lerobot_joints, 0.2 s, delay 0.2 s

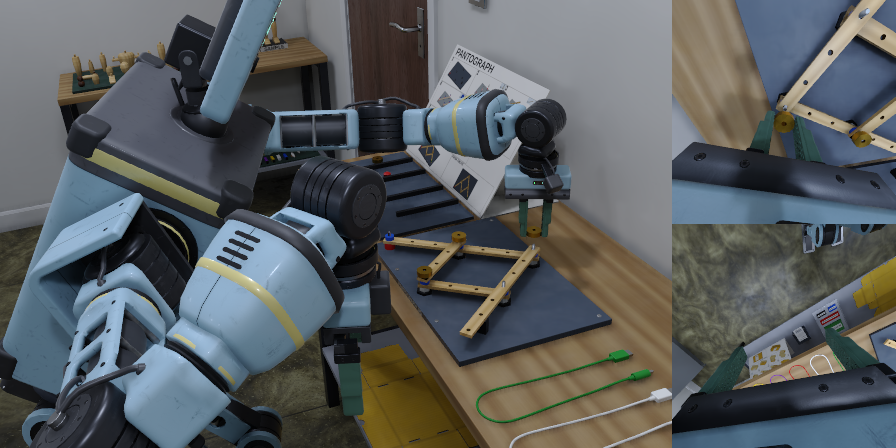R joints 145 81 -81 126 -67 113 -131, 349 -384 231, 0 -1 -100, 0 100 -1, 110. L joints 114 14 -68 51 72 -100 115, 672 162 78, 0 0 -100, -99 15 0, 27. Torso joints 345. Base. Camera 386 -995 744, -6 88 -48, 100 3 -8
{"right_j1.pos": 144.7, "right_j2.pos": 81.0, "right_j3.pos": -81.1, "right_j4.pos": 125.5, "right_j5.pos": -67.4, "right_j6.pos": 113.4, "right_j7.pos": -130.5, "right_grip.pos": 100, "left_j1.pos": 114.1, "left_j2.pos": 14.2, "left_j3.pos": -68.5, "left_j4.pos": 50.8, "left_j5.pos": 71.8, "left_j6.pos": -100.5, "left_j7.pos": 115.0, "left_grip.pos": 24, "t1.pos": 344.7, "forward.pos": 0.0, "left.pos": 0.0, "turn_left.pos": 0.0}

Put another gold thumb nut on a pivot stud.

{"right_j1.pos": 144.7, "right_j2.pos": 81.0, "right_j3.pos": -81.1, "right_j4.pos": 125.5, "right_j5.pos": -67.4, "right_j6.pos": 113.4, "right_j7.pos": -130.5, "right_grip.pos": 100, "left_j1.pos": 113.5, "left_j2.pos": 13.3, "left_j3.pos": -68.6, "left_j4.pos": 50.5, "left_j5.pos": 71.4, "left_j6.pos": -99.9, "left_j7.pos": 115.5, "left_grip.pos": 0, "t1.pos": 344.7, "forward.pos": 0.0, "left.pos": 0.1, "turn_left.pos": 0.0}
